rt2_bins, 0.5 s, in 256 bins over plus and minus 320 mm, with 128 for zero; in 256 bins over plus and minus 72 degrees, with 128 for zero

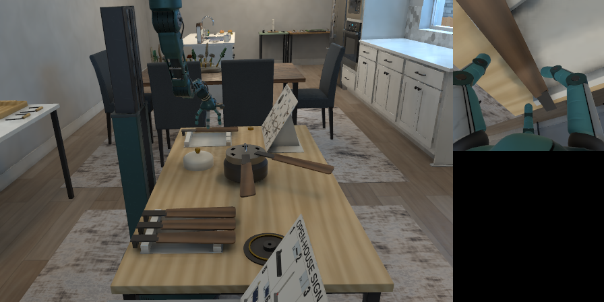R 201 431 67, -6 -1 -100, -85 -52 5, 109, tips 0 -78 152, 29 17 152, -66 38 153. Base. Camera 324 -1631 723, -1 93 -37, 100 0 -3

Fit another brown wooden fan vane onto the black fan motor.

0 128 125 118 128 128 128 68 128 128 128 128 128 128 128 128 128 128 128 128
